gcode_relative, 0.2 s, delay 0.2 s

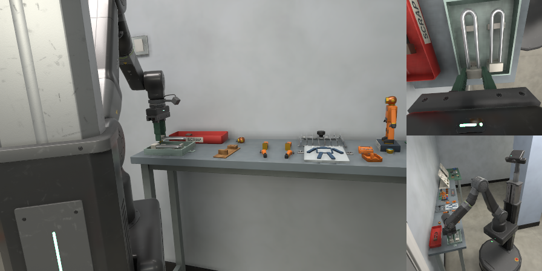R 541 -158 852, 1 0 -100, -86 51 -1, 31. Base. Camera -561 -142 1064, 97 -17 -20, -18 -98 -7

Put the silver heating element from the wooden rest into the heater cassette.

G91 G1 X0.5 Y-0.7 Z-6.7 A-0.1 B0.3 C0.0 S18.1
